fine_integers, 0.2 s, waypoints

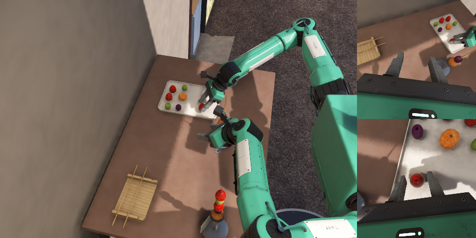R 516 -464 34, 52 10 -85, 18 -98 0, 44. L 521 -122 260, 51 -57 -65, -74 -67 0, 53. Base. Camera 608 678 1228, 1 -66 -75, -100 -2 0
51647,-46424,3447,-29582,-2659,-8443,4440,52112,-12209,25953,23549,-10458,10929,5317,0,0,0

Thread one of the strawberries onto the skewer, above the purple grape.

51620,-46469,2627,-29602,-2687,-8447,4440,52136,-12215,26032,23533,-10406,10971,5317,-40,58,1
